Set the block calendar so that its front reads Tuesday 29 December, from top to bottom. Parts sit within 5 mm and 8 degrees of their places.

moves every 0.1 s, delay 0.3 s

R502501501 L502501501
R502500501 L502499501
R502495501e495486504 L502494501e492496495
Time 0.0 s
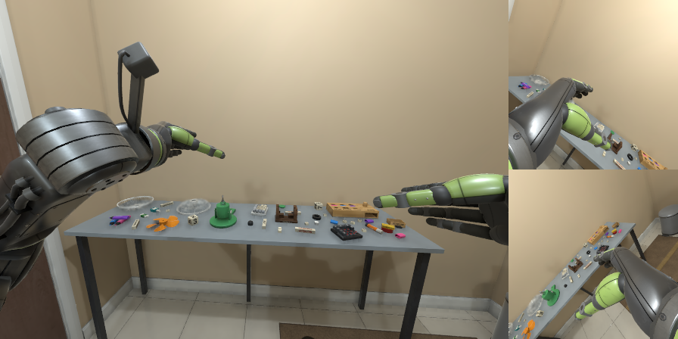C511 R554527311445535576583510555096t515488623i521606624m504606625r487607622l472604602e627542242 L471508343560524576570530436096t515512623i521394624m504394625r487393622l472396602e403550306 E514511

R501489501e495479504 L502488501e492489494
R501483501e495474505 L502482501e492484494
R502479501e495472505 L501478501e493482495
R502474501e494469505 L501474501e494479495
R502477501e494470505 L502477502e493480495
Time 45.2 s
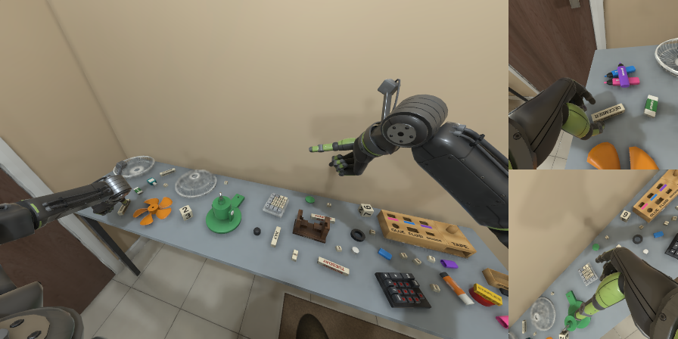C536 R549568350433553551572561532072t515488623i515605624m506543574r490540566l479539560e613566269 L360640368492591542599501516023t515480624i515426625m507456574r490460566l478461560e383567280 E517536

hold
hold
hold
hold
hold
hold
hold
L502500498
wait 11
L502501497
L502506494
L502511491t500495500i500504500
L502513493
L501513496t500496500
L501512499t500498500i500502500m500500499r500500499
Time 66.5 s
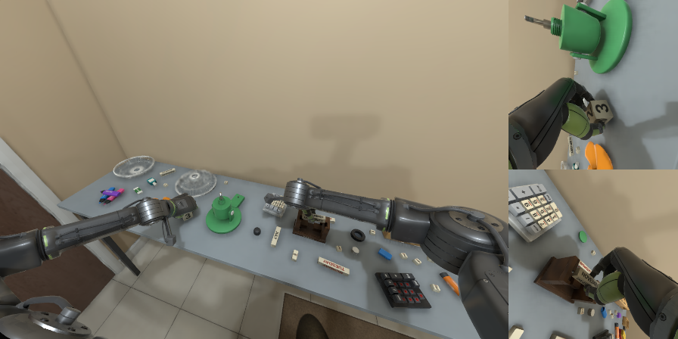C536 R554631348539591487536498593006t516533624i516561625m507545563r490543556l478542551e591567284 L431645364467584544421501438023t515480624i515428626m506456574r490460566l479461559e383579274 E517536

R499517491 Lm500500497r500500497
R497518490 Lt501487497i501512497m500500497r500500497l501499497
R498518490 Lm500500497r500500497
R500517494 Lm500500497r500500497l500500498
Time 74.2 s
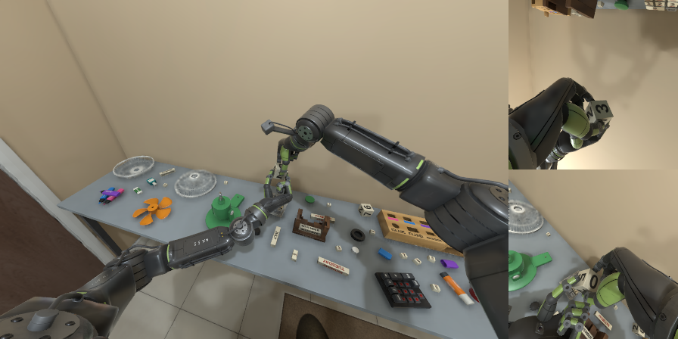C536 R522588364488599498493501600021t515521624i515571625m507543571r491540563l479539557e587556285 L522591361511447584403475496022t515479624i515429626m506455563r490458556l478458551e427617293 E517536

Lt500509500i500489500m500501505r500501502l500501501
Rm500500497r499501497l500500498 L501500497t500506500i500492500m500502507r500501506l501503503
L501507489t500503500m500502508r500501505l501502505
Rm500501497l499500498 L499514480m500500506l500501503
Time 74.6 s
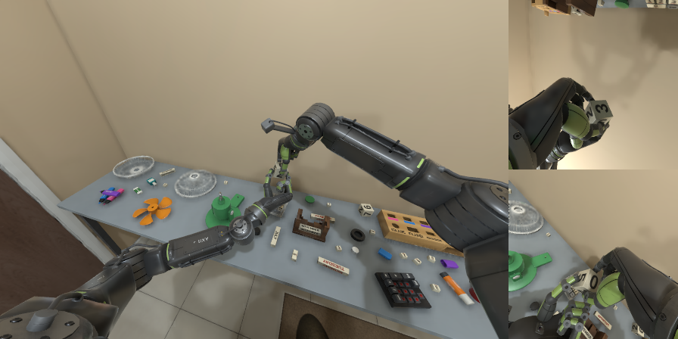C536 R522587364488599498493501600021t515521624i514571625m507543568r491540560l479540554e587555286 L522591361511447584403475496027t515482624i515426626m506455563r490458556l478458551e427617293 E517536

L496518473498499500500m500499504r500500502l500500502
L491517471494497498500t500501500r500500502l500500502
Rm500501499r500501499l500501499 L484511482484493495500r500500502
R502501499 L477503497475490492500m500500501r500500502e481489500
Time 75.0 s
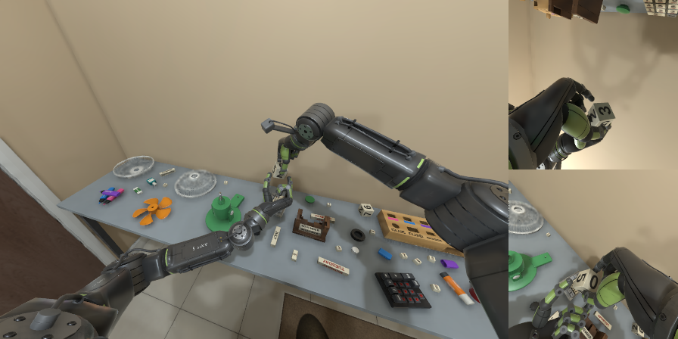C536 R522587364488599498493501600021t515521624i514571625m507544564r490541557l479540552e587555285 L522594357511447584403475496035t515488624i515418626m506457571r490460562l479461556e426619290 E517536

R507504500500502499500 L475498506470488491500r500500502l501500502
R512508500500504497500r500502499e486495505 L475497509469488491500r500500502
R519515494500507495500e495497501 L475496510469488492500
R525522486499510494500 L476496510469488492500l500500501
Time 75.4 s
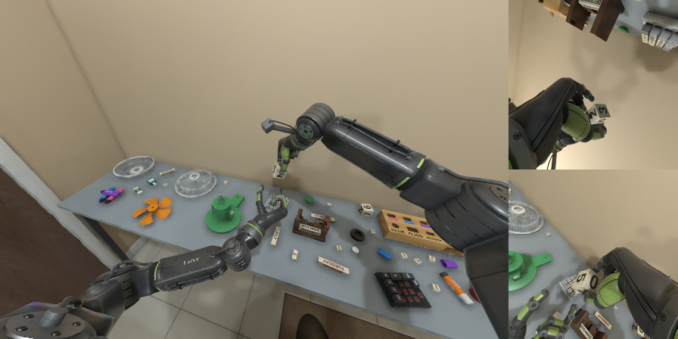C536 R522587364488599498493501600022t515521624i514571625m507545563r490542556l478541551e587555286 L514599351500467594402480493036t515489624i515418626m506456574r490460564l478461557e422621286 E517536

R531529480499512492500 L479496510469488491500
R535533477499513491500 L483497509469488491500
R536534476498514490500 L486497509470488491500
R534536477498514490500 L488497509469488491500
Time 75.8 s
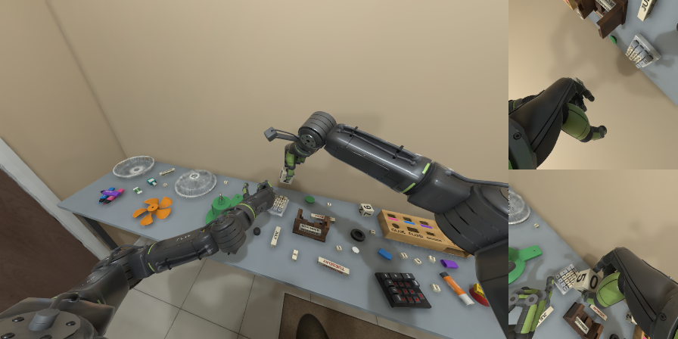C536 R529593362495600498504502600022t515521624i514571625m507545563r490543556l478541551e591556284 L502600355482514597402487484036t515489624i515418626m506456574r490460566l479461559e423615293 E517536

R528536482499511492500e496508503 L491497508469488492500
R520536487499508495500 L495498507469488492500
R511531493499504497500 L499499506469488491500
R505526497 L501498506469488491500
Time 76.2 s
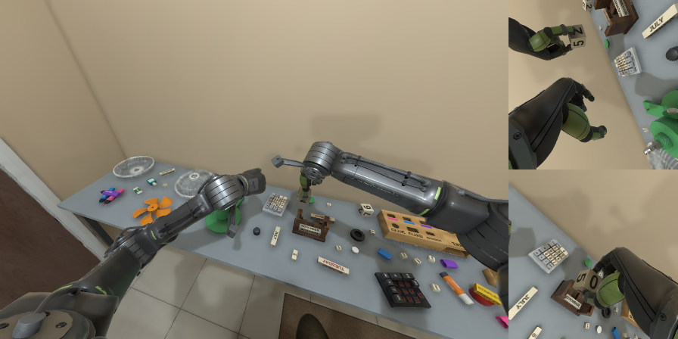C536 R545608352508600496524502597022t515521624i514571625m507545563r490543556l478541551e599560280 L494600359471558576405490472036t515489624i515418626m506456574r490460566l479461560e428608303 E517536

R501515498 L503499505469489491500e504479512
L504499505470489492500e493473512
L502499505473489493500e489474510
R501501498 L502501504476491493500e489480507
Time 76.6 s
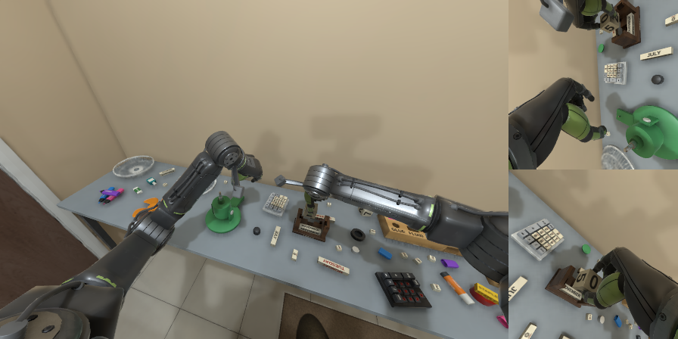C536 R550621349513599494531501595022t515521624i514571625m507545563r490543556l478541551e600565279 L492599361471589535409486461036t515489624i515418626m506456574r490460566l479461560e438601311 E517536

L503501503481492494500e489483505
L502501502485494495500e489487503
Rt500513498 L501500500492497497500
L501500499
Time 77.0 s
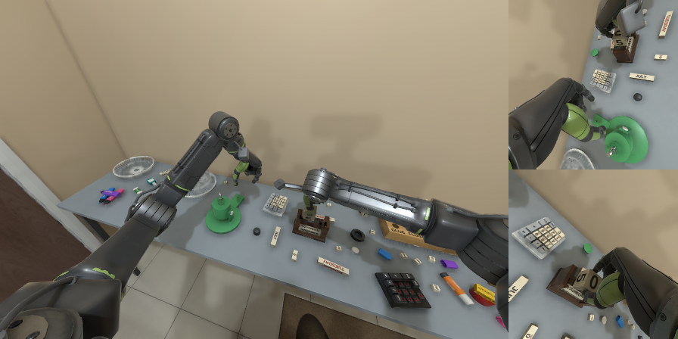C536 R550623349513599494531501595022t515521624i514571625m507545563r490543556l478541551e600566279 L494600362479597492414478455036t515489624i515418626m506456574r490460566l479461560e439590316 E517536

hold
hold
hold
R501501499
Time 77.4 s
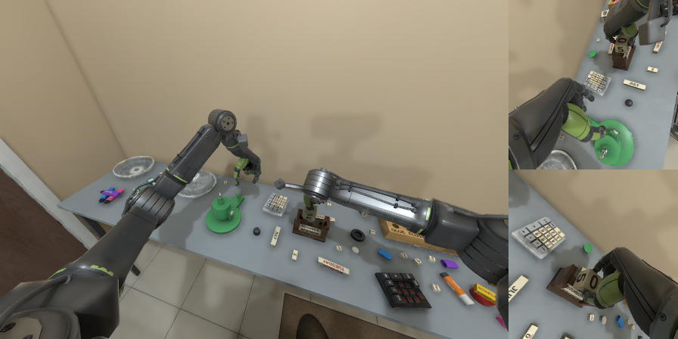C536 R550623349513599494531502595022t515521624i514571625m507545563r490543556l478541551e601566278 L494600362485596476415475453036t515489624i515418626m506456574r490460566l479461560e439587318 E517536

L502502499
hold
hold
hold
R502505500499501500500
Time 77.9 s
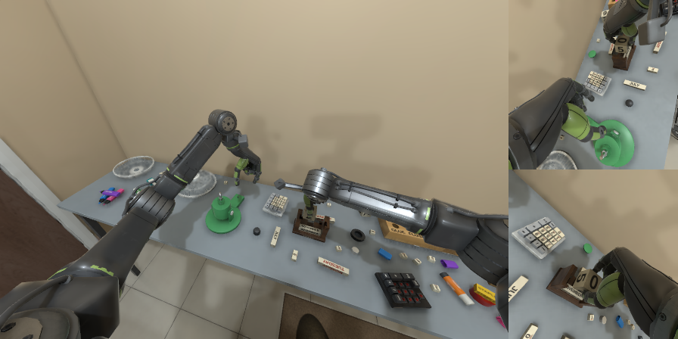C536 R550623349513599494531502595022t515521625i514571625m507545563r490543556l478541551e600566278 L494600362485596477415475453036t515489624i515418626m506456574r490460566l479461560e439587318 E517536

R502511501498501501500
R501519500
R501525499
R501526498
